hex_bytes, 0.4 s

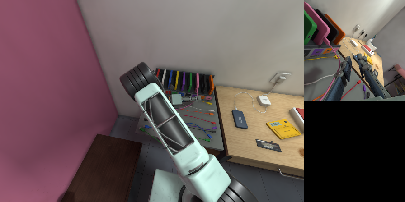R 281 573 509, 97 13 19, 21 -83 -52, 19. Base. Camera 695, 0 76 65, 100 0 0

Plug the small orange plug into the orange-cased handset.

78F87F9657FD5FDAEADC1800800800
